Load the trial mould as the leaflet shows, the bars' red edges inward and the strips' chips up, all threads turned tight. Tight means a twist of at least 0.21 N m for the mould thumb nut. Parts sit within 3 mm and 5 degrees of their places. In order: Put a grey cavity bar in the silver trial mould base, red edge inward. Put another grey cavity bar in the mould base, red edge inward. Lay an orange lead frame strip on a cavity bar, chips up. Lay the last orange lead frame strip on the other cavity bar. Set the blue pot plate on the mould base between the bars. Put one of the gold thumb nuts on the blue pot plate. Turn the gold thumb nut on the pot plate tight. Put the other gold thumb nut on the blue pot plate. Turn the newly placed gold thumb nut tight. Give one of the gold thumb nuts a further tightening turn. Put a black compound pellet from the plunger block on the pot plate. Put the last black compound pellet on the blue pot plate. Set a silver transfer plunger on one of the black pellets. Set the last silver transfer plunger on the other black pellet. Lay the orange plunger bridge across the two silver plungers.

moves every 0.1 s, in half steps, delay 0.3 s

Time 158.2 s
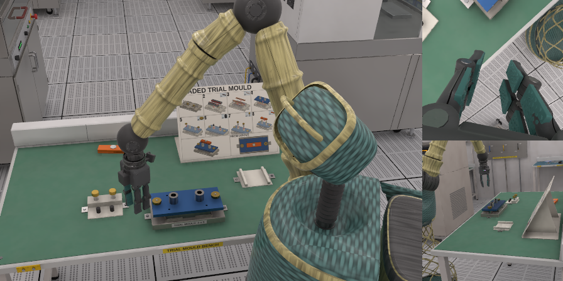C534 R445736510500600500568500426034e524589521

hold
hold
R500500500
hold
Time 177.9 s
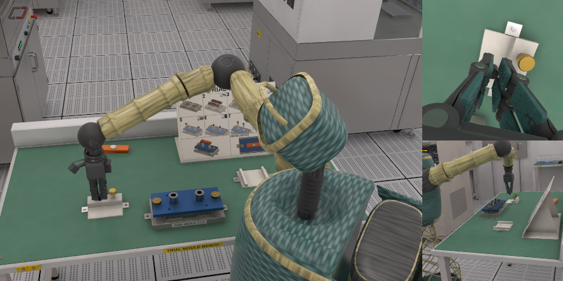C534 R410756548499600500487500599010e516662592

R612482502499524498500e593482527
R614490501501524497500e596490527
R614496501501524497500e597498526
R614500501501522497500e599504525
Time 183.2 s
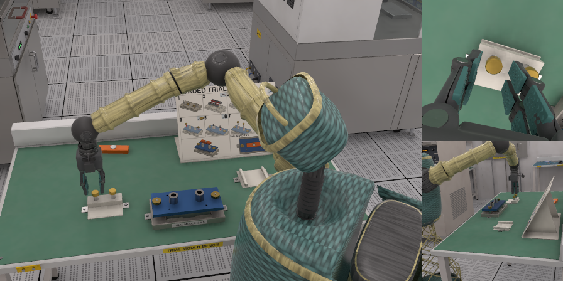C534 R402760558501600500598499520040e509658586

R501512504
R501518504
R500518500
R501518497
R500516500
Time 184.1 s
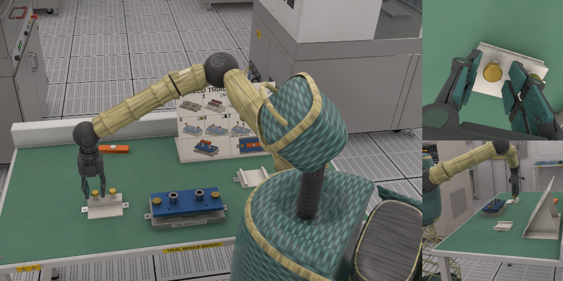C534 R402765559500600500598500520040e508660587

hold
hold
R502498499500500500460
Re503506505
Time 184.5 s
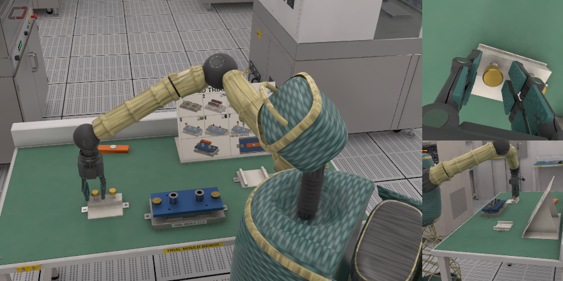C534 R402767559500600500598500520040e508661586

hold
hold
hold
hold
R500494500
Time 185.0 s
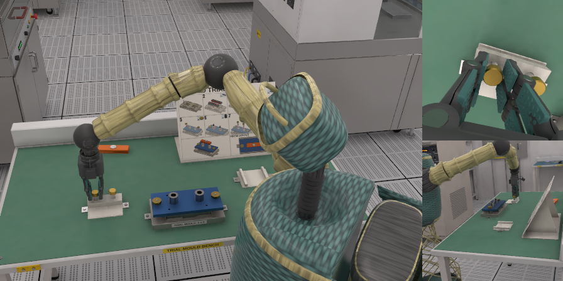C534 R402767559500600500598500520023e508662587

R500484500
R500474500
R499468498
R501462497
R502452499e513482501
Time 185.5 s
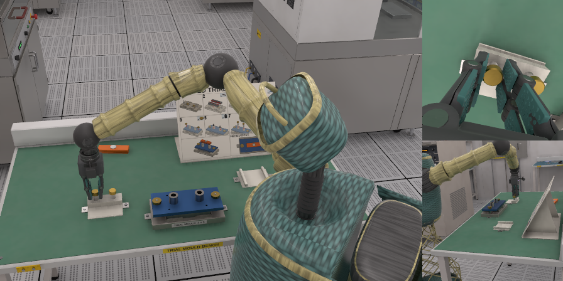C534 R402765559500600500598500520023e509661587

R513438498e525474505
R528422495e541462506
R550418493e556454511
R570428489e569456516
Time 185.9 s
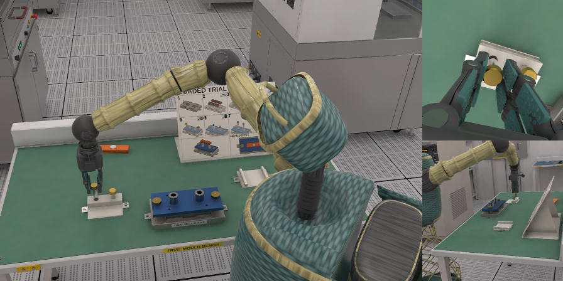C534 R402757559500600500598500520023e511657587

R586448488e579462521
R596468486e583472523
R603480484e584480525
R605488485e587486526
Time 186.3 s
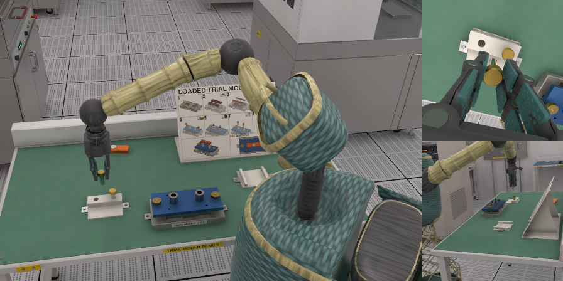C534 R412741557499600500598500520023e522648589

R605494485e586492524
R607496483e588496523
R605498485e587500521
R605502485e588506520
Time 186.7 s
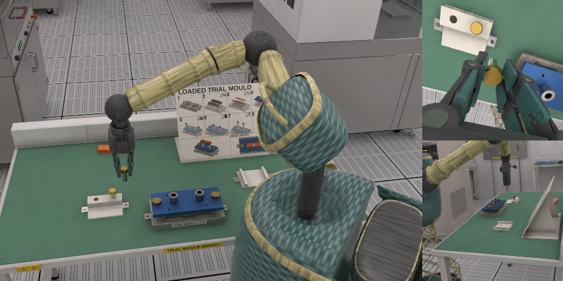C534 R433736554499600500598501520023e541643594

R603512484e583514519
R594522485e573520519
R572530488501500497500e551520514
R542536494e524518510
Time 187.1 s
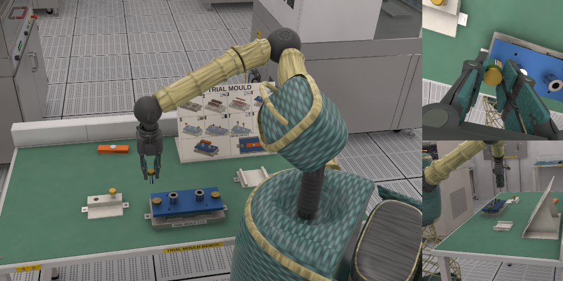C534 R456736551499600500598501520023e560643598

R515528497
R503514498
hold
hold
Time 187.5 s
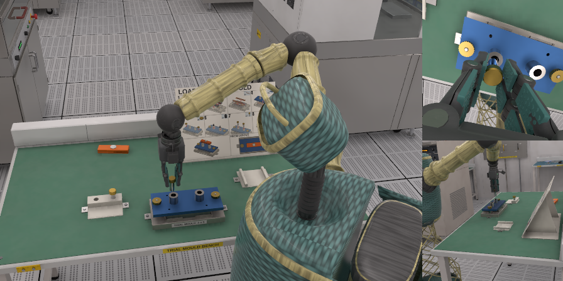C534 R471742548500600500598500520023e572647602

hold
R498504501
R498510501
R498516501
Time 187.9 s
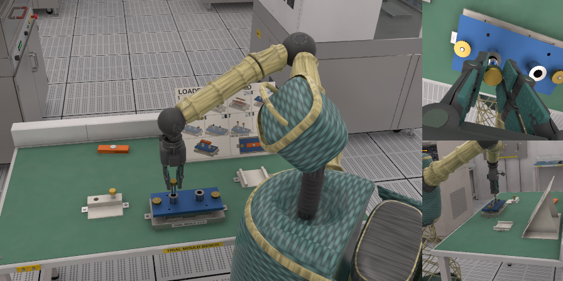C534 R471744548500600500598500520023e571648602

R500520500
R499522498
R500522500
R500518500
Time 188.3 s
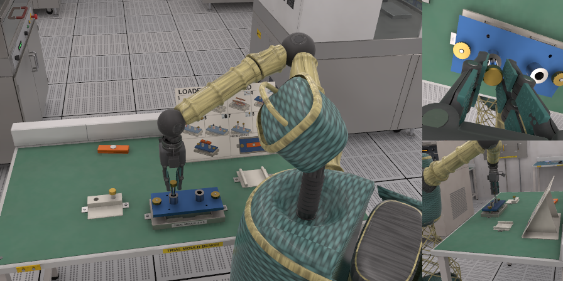C534 R471746548500600500598500520023e571648602

R502516499e496510505
Re498508504
hold
hold
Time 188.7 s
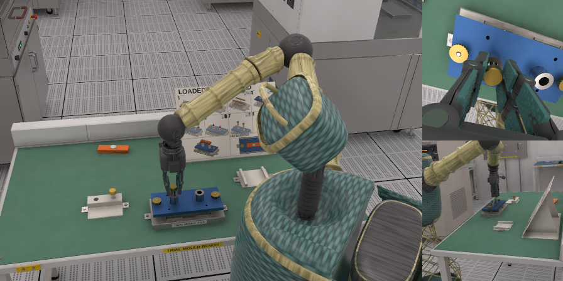C534 R471750548500600500598500520023e569649602

R500502500500500500517
hold
hold
hold
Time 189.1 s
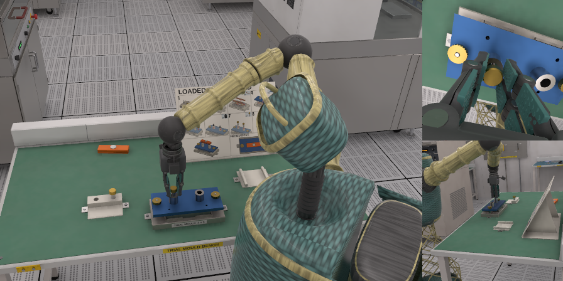C534 R471751548500600500598500520023e569650603

R499492498
R499480498
R497470499
R497464499
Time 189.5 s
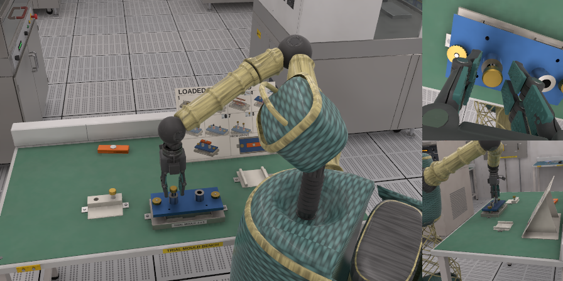C534 R471752548500600500598500520040e569650603

R478466503e491488494
R445470511e463488491
R416484518e433488487
R398502520e417492484
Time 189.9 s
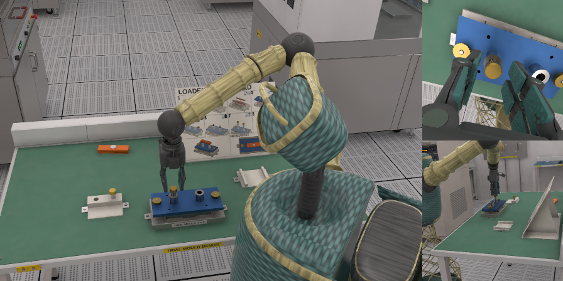C534 R471745549500600500598500520040e570648602

R394516521e407500483
R392522522e407508483
R393528524e410516484
R395534523e411522483
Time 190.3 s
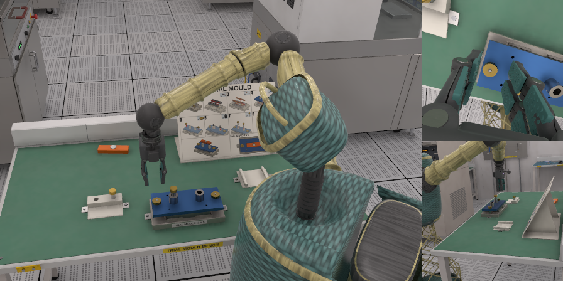C534 R452743553501600500598499520040e558646599

R398538520e416526482
R407544519e420532482
R430548514
R458544509
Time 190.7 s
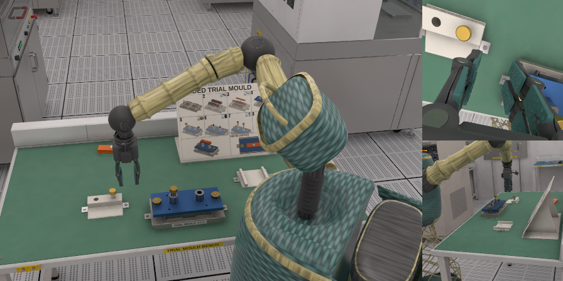C534 R430749558501600500598499520040e537649596

R482530505
R496514501
hold
hold
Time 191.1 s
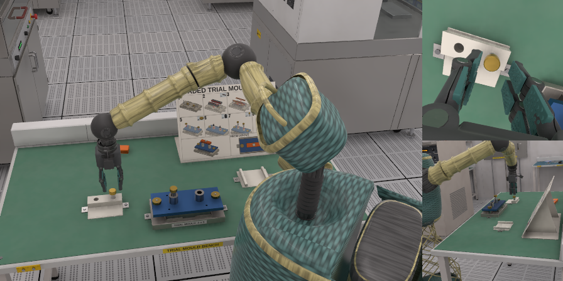C534 R417759561501600500598499520040e523655592

hold
R499506503
R501512504
R501516504
R500518500e499512506
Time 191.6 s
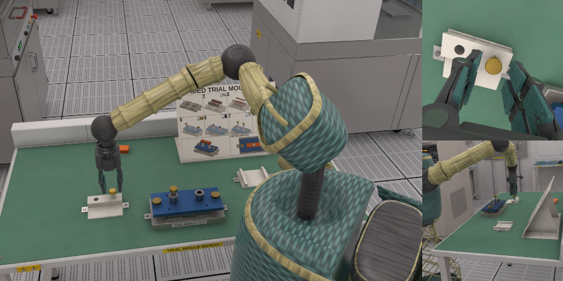C534 R416760561501600500598499520040e522655592

R499518498
R500518500
R500516500
R502512499
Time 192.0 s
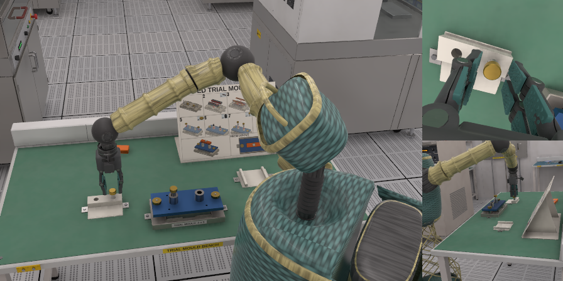C534 R416763562500600500598500520040e522657593

R501506497
hold
R499500498
R500500500
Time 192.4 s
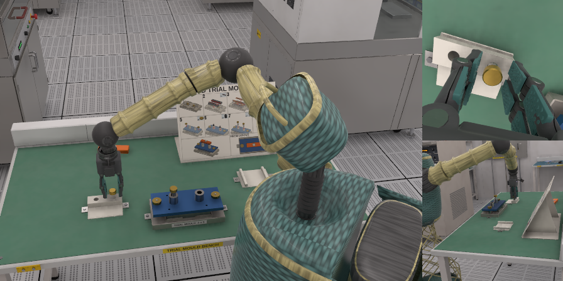C534 R416766562501600500598499520040e521659593

R500500500500500500460
hold
hold
hold
R500496500
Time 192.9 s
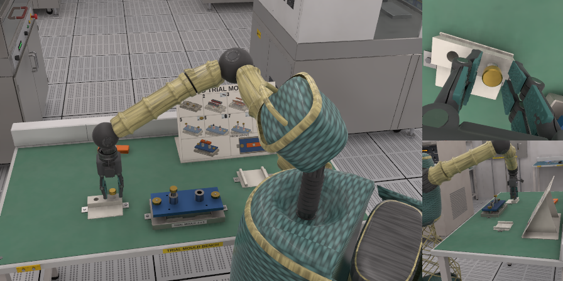C534 R416767562500600500598500520040e520659593

R500488500
R499478498
R501470497e511492502
R502466499
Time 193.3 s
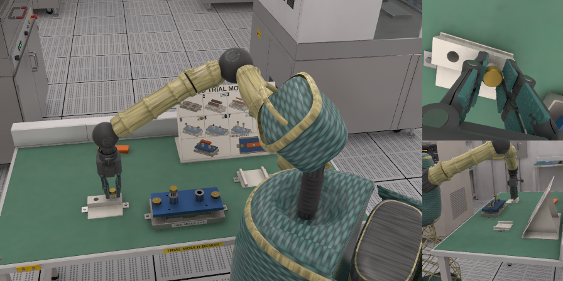C534 R416766562501600500598499520023e520659593

R503460501500502500500
R504450499500504500500
R517430496500508500500e532468500
R533418495500512500500e546462503
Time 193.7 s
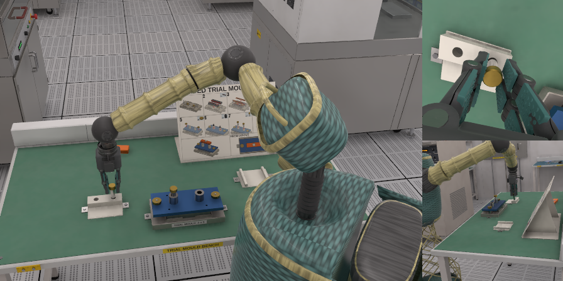C534 R417760562500600500598500520023e522657593

R554418495500514500500e563458508
R574432491500516500500e574462510
R589450488499518498500e584470513
R598466487499518498500e588478516
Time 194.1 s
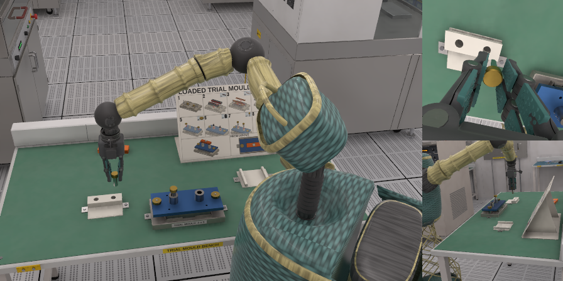C534 R422745561500600500599500513023e529650593

R601480490499518498500e590484516
R603488488501520497500e589492515
R603492488501520497500e591498513
R603492488501520497500e594502514
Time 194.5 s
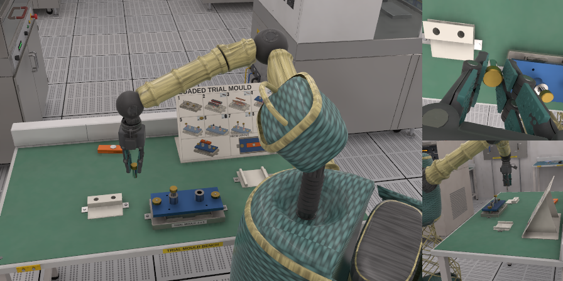C534 R441735559499600500600501500023e547643596

R605492487499520498500e595508513
R606496486499518498500e597516512
R605502487501516497500e597524512
R600510488501516497500e593534512
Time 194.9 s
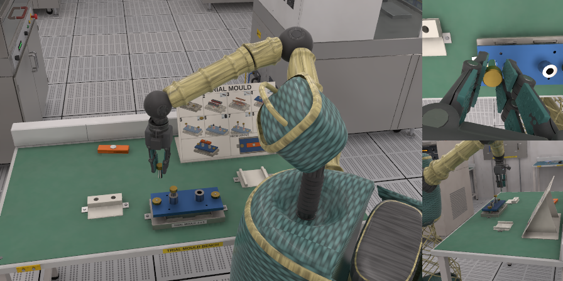C534 R463734556499600501599501486023e567642599

R591526489501514497500e584540513
R575540490499512498500e566544511
R549542494499508498500e537534509
R521536495501506497500e507518507
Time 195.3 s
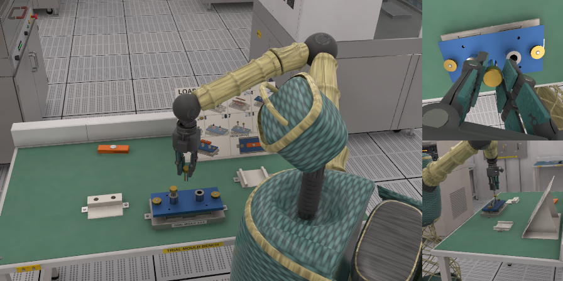C534 R485735553499600501596501474023e589647601

R503522498e496506505
Re497502502
hold
R502498499
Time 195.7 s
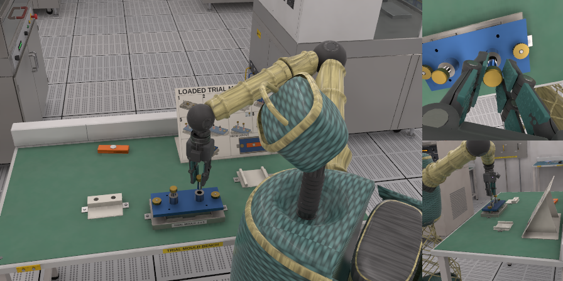C534 R493743552500600500595500468023e598654603

hold
R500506500498500501500
R499512503
R499518503498500501500
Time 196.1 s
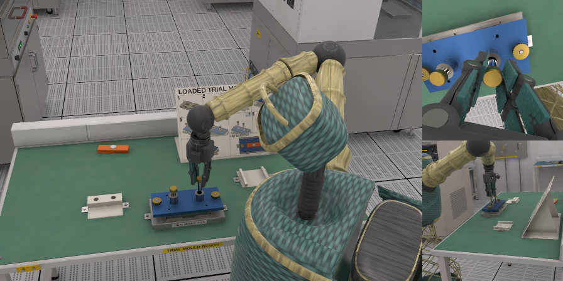C534 R494743552500600501595500468023e597655603

R500520500
R499520498
R499522498
R499520498
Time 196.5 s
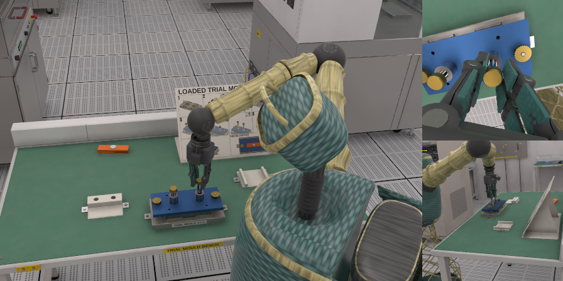C534 R493746553500600499595500468023e598656604

R500516500
R500508500
hold
hold
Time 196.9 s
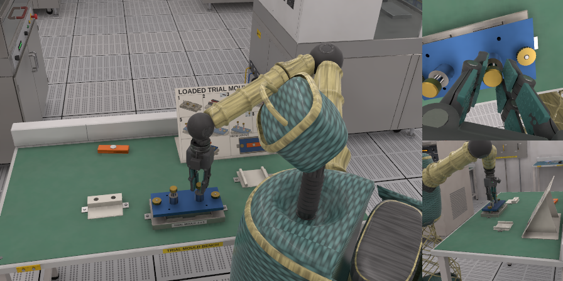C534 R493751553500600499595500468023e596657604

R500500500500500500531
hold
hold
hold
hold
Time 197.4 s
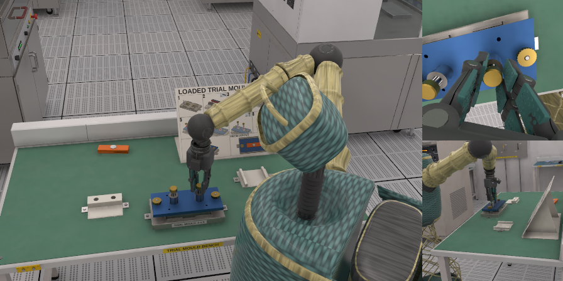C534 R493752553500600499595500468023e596657605

hold
R499494498
R499482498
R499474498
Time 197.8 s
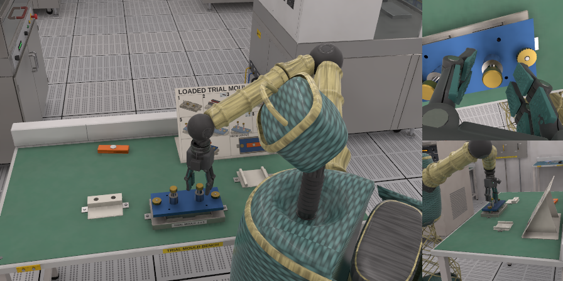C534 R493752553500600499595500468054e596657605

R501470497
R493464504500496500500e508496497
R481458518500488500500e501494497
R460462537500478500500e483488497
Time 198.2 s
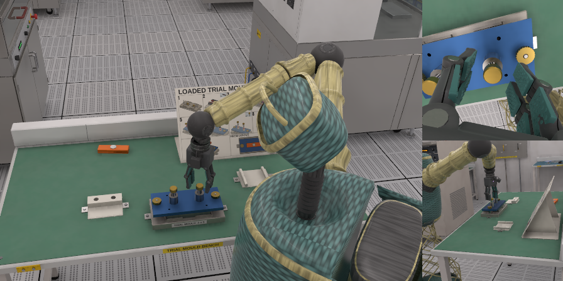C534 R493749553500600499595500468054e597656604

R439478556500472500500e466486499
R425494567500466500500e451492502
R423508571500462500500e443496505
R423514571501458502500e441500506
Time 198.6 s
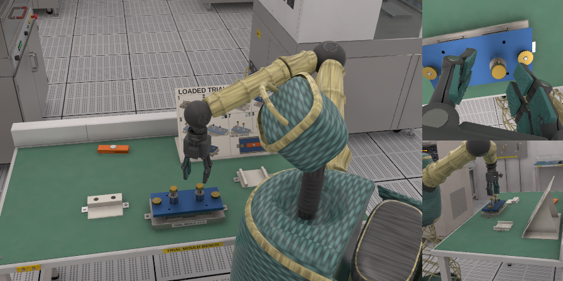C534 R491741556500600499597500474054e596654603

R423518571501454502500e441504506
R423520571501452502500e438510505
R422520570502452503500e437512504
R423520571502452503500e437514504
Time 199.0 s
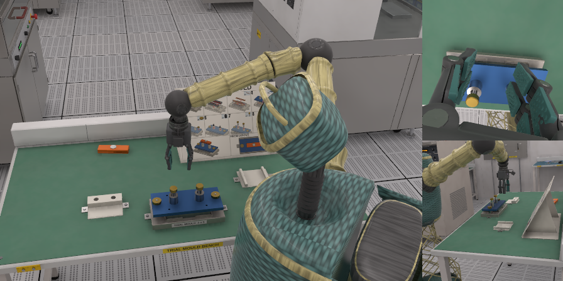C534 R473741572501600499600499504054e585653604

R424520570501450502500e435516503
R424520570501448502500e433518501
R423522571502448503500e435522500
R423520571502448503500e431524498
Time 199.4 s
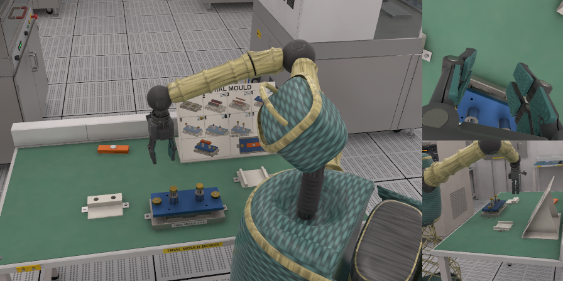C534 R457745588501600499592500539054e571656605

R423520571501448502500e430528496
R423520571501448502500e426530494
R422522570502450503500e427532491
R422520570502452503500e426536490
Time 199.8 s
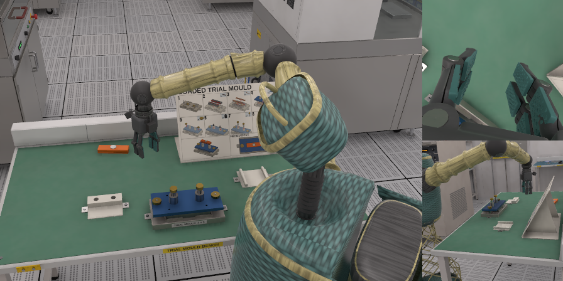C534 R443749601501600499574500567054e556660605

R424520570502454503500e422540488
R424524570502456503500e418542483
R424530570504460502500e412550477
R428536565504464502500e413556474
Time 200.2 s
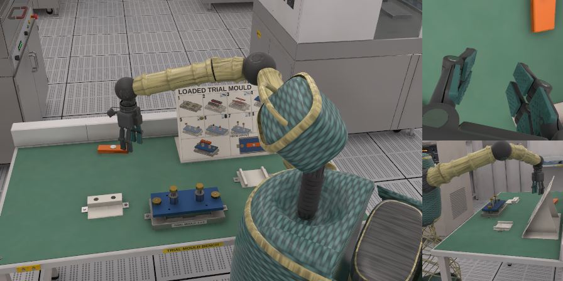C534 R424754619501600499540501592054e539667604

R435544558504468502500
R452546544501476502500
R473542525501484502500
R491530511504492502500
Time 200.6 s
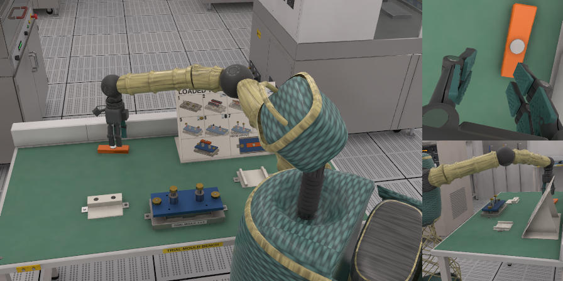C534 R408760634501600499510501599054e520678599

R498512504
hold
hold
R504508502502500499500
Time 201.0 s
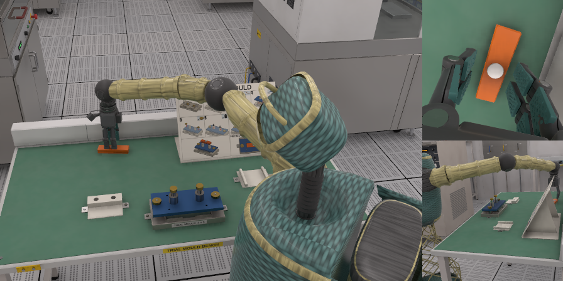C534 R402768641500600499497501600054e510687595

R506514506502500496500
R503516505
R500516500
R499514498
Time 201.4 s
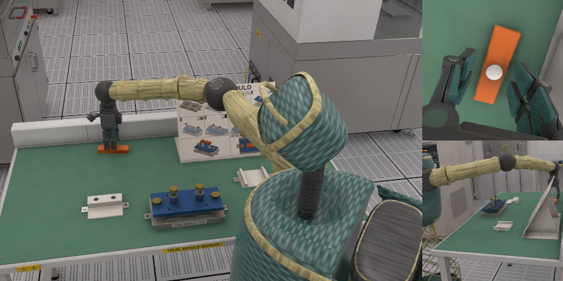C534 R402769641500600500497500600054e510687595

R499514498
R499512498
R501510497
R502504499
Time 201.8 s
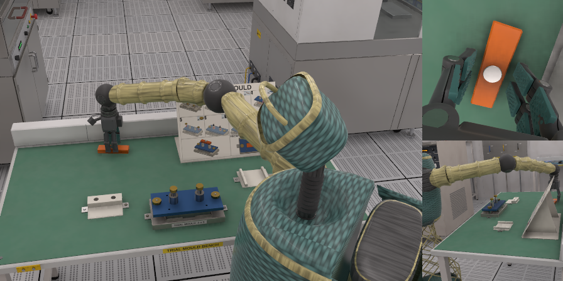C534 R402773642502600501497499600054e509689595

hold
R499500498
R499500498
R499500498500500500460
